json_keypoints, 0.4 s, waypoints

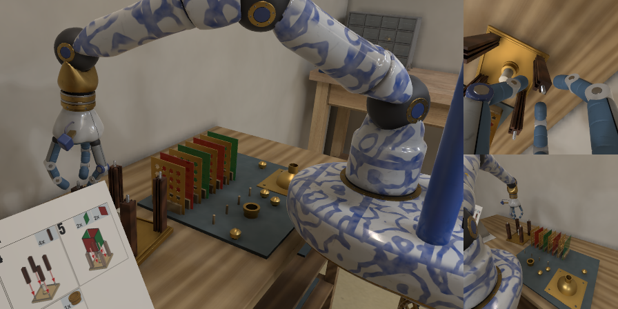R 555 344 164, 6 3 -100, 99 12 6, 39, tips 0 -27 147, 24 14 147, -24 14 146. Base. Camera -58 820 542, 46 -80 -39, -85 -52 6
{"arm": {"points": [548.4, 340.1, 283.7, 525.7, 340.2, 162.2, 584.6, 347.1, 165.7], "thumb": [0.0, -27.5, 146.5], "index": [24.1, 13.7, 147.0], "middle": [-24.3, 13.8, 146.2]}, "base": [0.0, 0.0, 0.000]}

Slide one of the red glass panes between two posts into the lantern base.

{"arm": {"points": [543.4, 301.5, 310.4, 528.7, 306.5, 189.6, 570.6, 300.6, 191.6], "thumb": [0.0, -17.9, 146.6], "index": [16.8, 9.8, 146.4], "middle": [-15.6, 9.2, 146.2]}, "base": [0.0, 0.1, 0.000]}
